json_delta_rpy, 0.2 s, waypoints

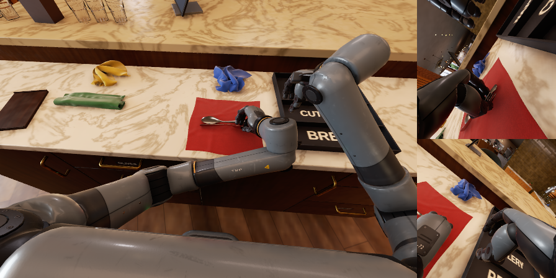R 535 -220 142, -1 0 -100, 100 1 -1, 41, tips 17 18 124, 26 75 124, 6 75 124, -15 75 121. L 518 -97 24, 22 33 -92, -97 -4 -25, 4, tips 17 -38 123, 24 -57 124, 6 -59 123, -14 -57 120. Base. Head 5 56. Camera 121 6 510, 56 5 -83, 8 -100 0

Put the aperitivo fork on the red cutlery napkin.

{"right": {"position": {"x": 0.1, "y": 0.2, "z": 0.0}, "index": {"index_x": 0.1, "index_y": 0.0, "index_z": 0.0}, "ring": {"ring_x": 0.4, "ring_y": 0.0, "ring_z": 0.0}}, "left": {"position": {"x": 0.0, "y": -0.1, "z": -0.1}, "rotation": {"roll": -0.1, "pitch": 0.0, "yaw": 0.0}, "grip": 0.00, "thumb": {"thumb_x": 1.5, "thumb_y": -8.5, "thumb_z": -2.5}, "index": {"index_x": -0.5, "index_y": 7.5, "index_z": -3.0}, "middle": {"middle_x": 0.0, "middle_y": 2.5, "middle_z": -1.0}, "ring": {"ring_x": 0.0, "ring_y": 0.4, "ring_z": 0.4}}}
